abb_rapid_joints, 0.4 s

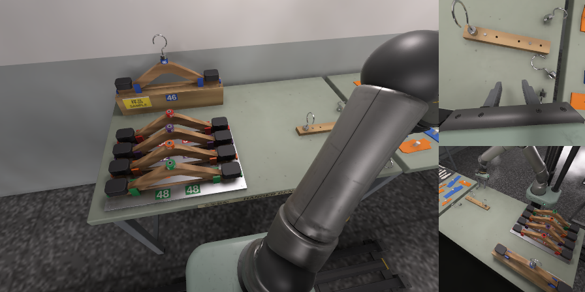R joints 38 32 -32 100 50 54 -112, 371 -453 89, 40 3 -92, 26 -96 8, 42. Torso joints 422. Base. Camera 7 138 627, 61 -10 -79, -16 -99 0
MoveAbsJ [37.8,32.0,-32.4,100.3,49.8,54.3,-112.0], vmax, fine, tool0;
g_MoveTo 42.2;
Set_torso [422.2];
Set_base [0.0,0.0,0.0];

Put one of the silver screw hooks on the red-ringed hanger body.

MoveAbsJ [55.2,41.2,-26.9,92.8,68.5,61.8,-119.7], vmax, fine, tool0;
Set_base [0.0,0.1,0.0];
